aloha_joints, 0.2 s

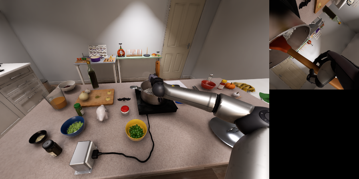R joints 126 48 59 103 -154 -56 10, 650 -218 1181, 67 -72 -17, 73 68 -1, 7, tips 13 25 91, 15 52 91, 5 38 53, -8 37 47. Torso joints 776. Base. Head -6 35. Camera 138 -11 1465, 81 -8 -58, -10 -99 0
[2.193, 0.846, 1.024, 1.802, -2.685, -0.973, 0.170, 0.09, 0.013, 0.025, 0.091, 0.015, 0.052, 0.091, 0.005, 0.038, 0.053, -0.008, 0.037, 0.047, 0.776, 0.000, 0.000, 0.000, -0.100, 0.617]

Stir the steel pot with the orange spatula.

[2.134, 0.703, 1.066, 1.692, -2.661, -1.002, 0.194, 0.00, 0.016, 0.048, 0.077, 0.020, 0.029, 0.075, 0.005, 0.038, 0.053, -0.008, 0.037, 0.047, 0.775, 0.000, 0.000, 0.000, -0.100, 0.617]
